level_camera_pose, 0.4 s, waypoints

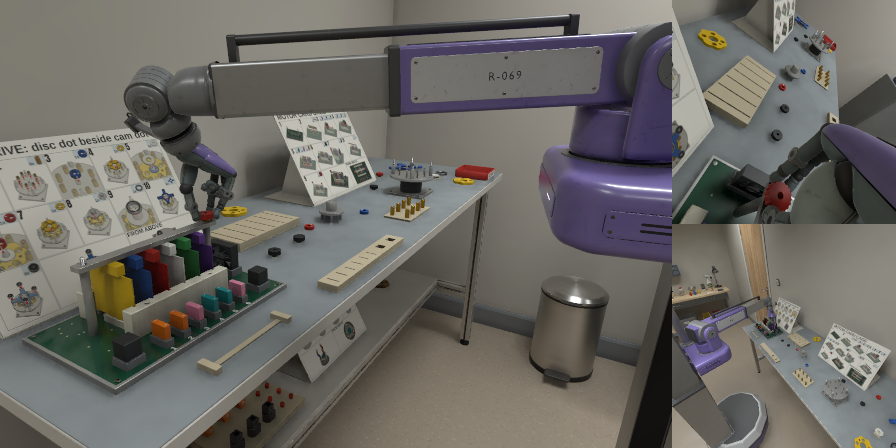R -230 254 815, -7 100 -6, 64 9 77, 20, tips 15 28 122, 24 62 123, 6 64 122, -8 28 64, -17 31 56. Base. Camera 394, 1 32 95, 100 -2 0
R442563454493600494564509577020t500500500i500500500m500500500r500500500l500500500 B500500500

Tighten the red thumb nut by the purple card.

R443563454492600496588509546005t502518494i498491497m500493497r500500499l501500501
